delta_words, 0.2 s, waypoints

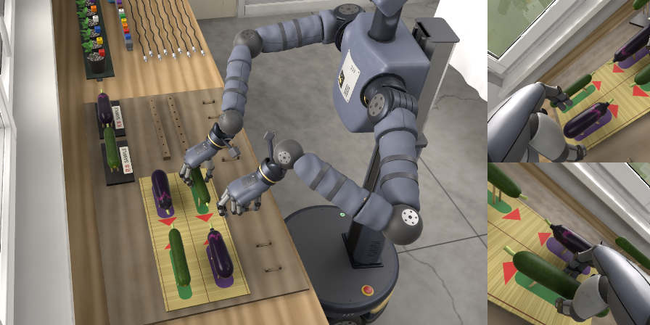R -65 1201 1172, 2 100 -3, -95 1 -30, 36, tips 14 20 124, 24 70 125, 6 71 125, -10 43 56, -22 42 51. L 58 1071 948, 0 100 1, 97 0 23, 66, tips 15 -6 124, 24 -87 126, 6 -87 126, -10 -41 66, -21 -39 60. Base. Camera 2042, 4 69 72, 100 -6 0

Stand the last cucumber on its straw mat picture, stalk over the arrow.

R up 5 tipaway 0 open 23t500486500i500516500m500515500r500500504l500500503 L right 0 open 1t500500500i500500500m500500500r500500499l500500500 B500500500
